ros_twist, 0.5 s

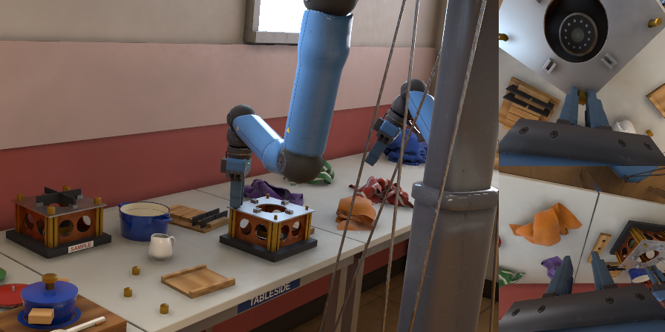R 416 -211 229, 32 28 -91, -67 74 0, 34. L 451 200 120, 0 0 -100, -79 62 0, 17. Base. Camera -1047 978 613, 86 -46 -23, -46 -89 7

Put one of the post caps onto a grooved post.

right_twist: {linear: {x: 0.000, y: 0.000, z: 0.000}, angular: {x: 0.00, y: 0.00, z: 0.00}}
right_gripper: {position: 0.034}
left_twist: {linear: {x: 0.000, y: 0.000, z: -0.025}, angular: {x: 0.00, y: -0.01, z: 0.00}}
left_gripper: {position: 0.000}
cmd_vel: {linear: {x: 0.000, y: 0.000}, angular: {z: 0.000}}
